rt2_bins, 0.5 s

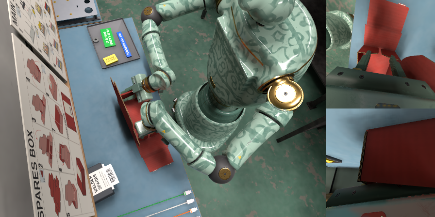R 562 -37 34, 73 -14 -67, -3 97 -23, 23. L 516 162 73, 1 1 -100, 99 11 1, 54. Base. Camera 649 414 993, -22 -34 -92, -94 31 11

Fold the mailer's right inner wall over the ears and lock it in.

0 128 128 121 128 129 127 205 128 128 128 128 128 128 131 128 128 128
